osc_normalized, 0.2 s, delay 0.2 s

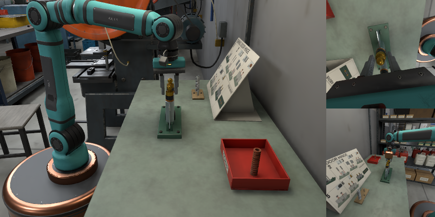R 593 -228 157, 1 0 -100, -100 -5 -1, 36. Camera 609 -1116 498, -4 91 -42, 100 4 -2

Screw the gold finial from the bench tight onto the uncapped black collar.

[0.000, 0.000, 0.000, 0.001, -0.003, 0.003, 0.99]
